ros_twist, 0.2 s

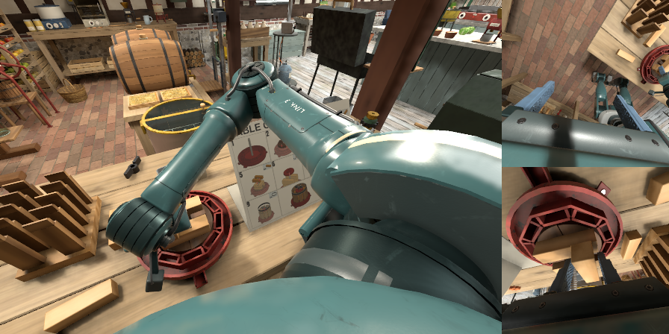R 393 -93 113, 50 -18 -85, 34 94 1, 45. L 333 363 467, 0 0 -100, 0 -100 0, 110. Base. Head -46 43. Camera 87 -60 526, 51 -53 -68, -72 -70 0

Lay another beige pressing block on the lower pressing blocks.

right_twist: {linear: {x: -0.001, y: 0.000, z: 0.030}, angular: {x: 0.00, y: 0.00, z: 0.00}}
right_gripper: {position: 0.045}
left_twist: {linear: {x: 0.000, y: 0.000, z: 0.000}, angular: {x: 0.00, y: 0.00, z: 0.00}}
left_gripper: {position: 0.110}
cmd_vel: {linear: {x: 0.000, y: 0.000}, angular: {z: 0.00}}
head: {pan: 0.00, tilt: 0.00}
